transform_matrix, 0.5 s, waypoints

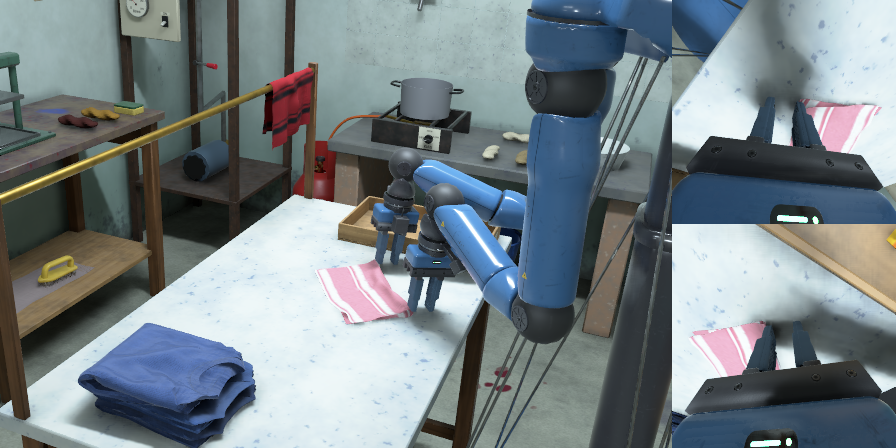R 441 -133 23, 9 9 -99, -78 -61 -12, 26. L 306 39 24, 10 4 -99, 78 62 10, 27. Base. Camera -28 1345 759, 35 -85 -39, -92 -39 5
right matrix: 0.619 -0.781 0.088 0.441 -0.785 -0.612 0.090 -0.133 -0.017 -0.125 -0.992 0.023; gripper: 0.026
left matrix: -0.620 0.778 0.099 0.306 0.784 0.620 0.037 0.039 -0.033 0.100 -0.994 0.024; gripper: 0.027
base: 0.000 0.000 0.000

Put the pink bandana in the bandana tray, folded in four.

right matrix: 0.552 -0.831 0.073 0.433 -0.832 -0.543 0.110 -0.138 -0.052 -0.122 -0.991 0.044; gripper: 0.043
left matrix: -0.552 0.822 0.141 0.310 0.831 0.557 0.008 0.042 -0.072 0.122 -0.990 0.044; gripper: 0.043
base: 0.000 0.000 0.001
